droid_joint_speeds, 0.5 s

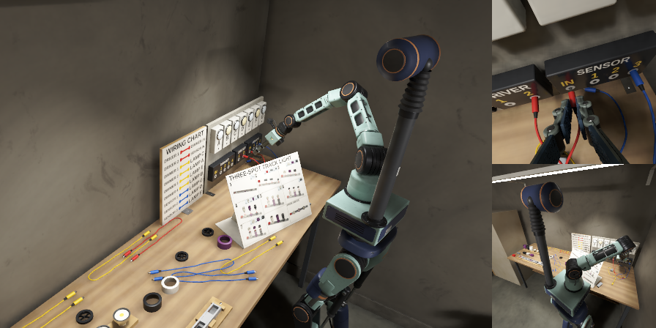R joints 47 61 37 87 -27 10 -23, 710 -178 110, 59 14 -79, 22 -98 0, 11. Torso joints 430. Base. Camera -421 1309 1036, 55 -68 -48, -74 -67 10

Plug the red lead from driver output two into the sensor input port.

[-0.05, 0.04, 0.01, -0.11, 0.00, 0.07, 0.00, 0.96, 0.000, 0.000, 0.000, 0.000]
